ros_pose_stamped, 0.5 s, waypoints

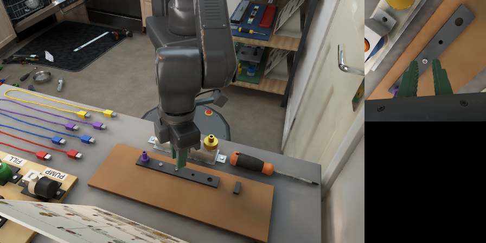R 681 -246 61, 0 0 -100, 100 9 0, 20. Camera 1055 -367 527, -70 24 -67, 33 94 0
pose: {position: {x: 0.6807, y: -0.2464, z: 0.0613}, orientation: {x: -0.675, y: -0.737, z: 0.001, w: 0.000}}
gripper: {position: 0.0195}

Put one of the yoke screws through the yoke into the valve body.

pose: {position: {x: 0.6802, y: -0.2464, z: 0.0319}, orientation: {x: -0.675, y: -0.738, z: -0.001, w: 0.000}}
